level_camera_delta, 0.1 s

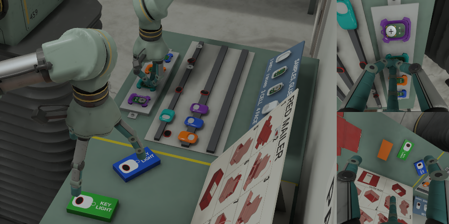R -119 726 687, 0 100 0, 36 0 93, 142, tips 0 -82 147, 71 41 147, -71 41 147. L -31 926 1175, 0 100 0, -99 0 -15, 0, tips 0 7 147, 7 -4 147, -7 -4 147. Camera 946, 1 66 75, 100 -2 0

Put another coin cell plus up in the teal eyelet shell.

R500500500500500500500 L499515502500500500500t500484491i480512486m519511486
